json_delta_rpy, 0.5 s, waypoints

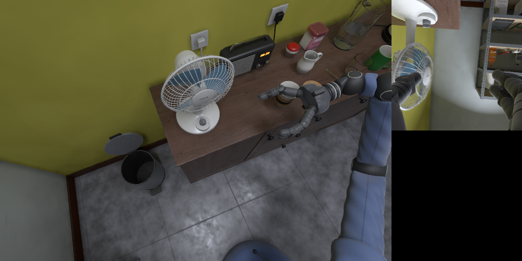R 414 -676 1045, 73 66 -19, -67 74 -2, 127, tips 0 -76 177, 15 74 178, -15 74 178. Camera 514 -309 1615, 20 -34 -92, -92 -40 -5

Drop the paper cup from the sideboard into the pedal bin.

{"arm": {"position": {"x": -105.3, "y": -155.5, "z": -63.0}, "rotation": {"roll": -3.1, "pitch": 7.0, "yaw": -27.1}, "thumb": {"thumb_x": 0.0, "thumb_y": 0.1, "thumb_z": -0.2}, "index": {"index_x": 0.0, "index_y": 0.3, "index_z": 0.0}, "middle": {"middle_x": 0.0, "middle_y": 0.3, "middle_z": 0.0}}}
